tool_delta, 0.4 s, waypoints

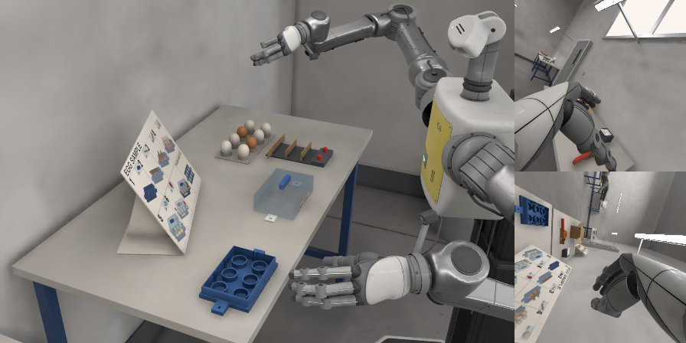R 4 479 1561, -92 39 -5, -3 -20 -98, 14, tips 16 36 134, 25 66 135, 6 66 135, -11 43 71. L 99 563 695, -85 26 46, 52 27 81, 104, tips 9 10 133, 25 -112 135, 7 -113 135, -11 -113 131. Base. Camera 936, 0 48 88, 100 -1 0

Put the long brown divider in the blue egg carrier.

R584290560566540606501t500500500i500500500m500500500r500500500 L500500500m500500500 B500500500
